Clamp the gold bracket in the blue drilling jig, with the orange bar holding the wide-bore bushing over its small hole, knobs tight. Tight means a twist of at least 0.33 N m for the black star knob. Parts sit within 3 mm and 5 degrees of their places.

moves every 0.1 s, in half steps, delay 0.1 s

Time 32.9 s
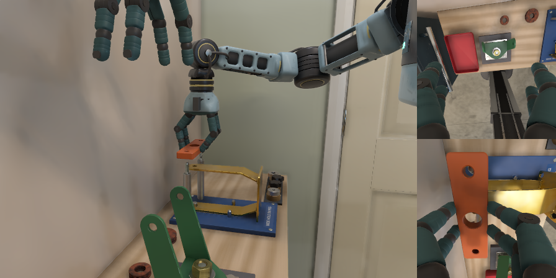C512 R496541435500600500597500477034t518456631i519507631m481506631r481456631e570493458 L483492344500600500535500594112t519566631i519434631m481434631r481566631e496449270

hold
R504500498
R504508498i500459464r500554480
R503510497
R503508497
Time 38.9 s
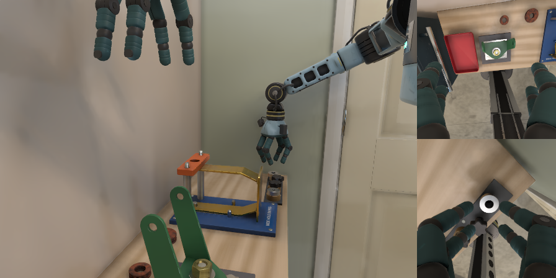C512 R555568496500600499590501544032t518476631i519524631m481525631r481476631e616476467 L483492345500600500535500594112t519566631i519434631m481434631r481566631e496449270

hold
hold
hold
R501508498
R501518498
R501528498
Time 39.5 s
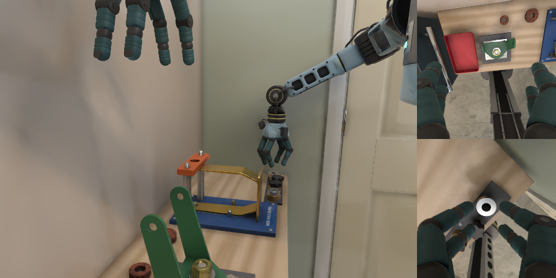C512 R555570497500600499590500544032t518476631i519524631m481525631r481476631e616477468 L483492344500600500535500594112t519566631i519434631m481434631r481566631e496449270

R501530498503500500500
R501530498
R500526497
R500520497
R500512497
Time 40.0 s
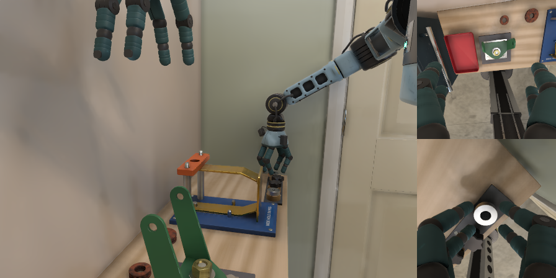C512 R555576497500600500590500544032t518476631i519524631m481525631r481476631e614481467 L483492345500600500535500594112t519566631i519434631m481434631r481566631e496449270

R503506497
hold
hold
Rt500505500i500495500m500495500r500504500
hold
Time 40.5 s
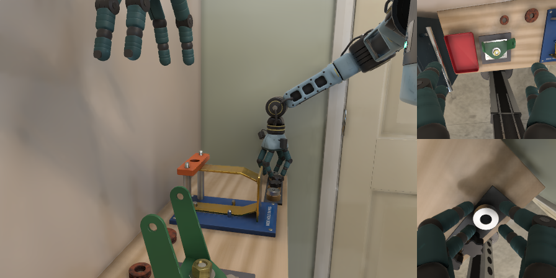C512 R556578497500600500590500544032t518476631i519524631m481525631r481476631e613481467 L483492345500600500535500594112t519566631i519434631m481434631r481566631e496449270

Rt500505500i500495500r500504500
Rt500505500i500495500m500495500r500504500
Rt500505500i500495500r500504500
Rt500506500i500495500m500495500r500504500
Rt500506500i500495500m500495500r500504500
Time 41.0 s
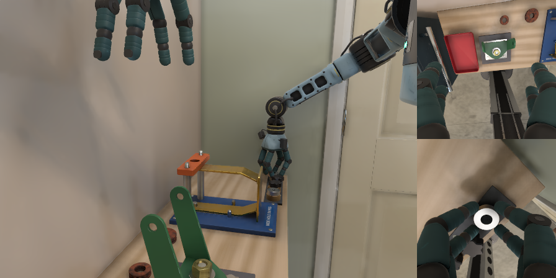C512 R556578497500600500590500544016t518484631i519517631m481518631r481482631e613481467 L483492345500600500535501594112t519566631i519434631m481434631r481566631e496449270

Rt500500499i500499500m500501500r500504501
Rt500503498i500496498m500496498r500503499
Rt500507497i500490496m500490496r500508497
Rt500510496i500485494m500484494r500513494
Rr500513494
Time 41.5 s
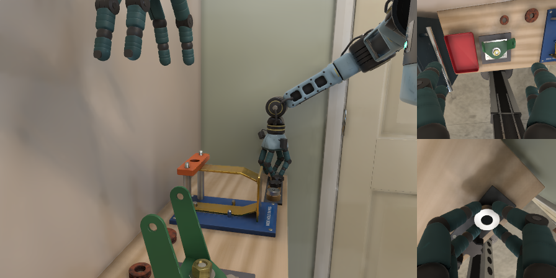C512 R556578497500600500590500544010t519488630i519514630m481516631r481485631e613481467 L483492345500600500535501594112t519566631i519434631m481434631r481566631e496449270

Ri500488495
hold
Ri500489495
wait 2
R500488497
R500476497
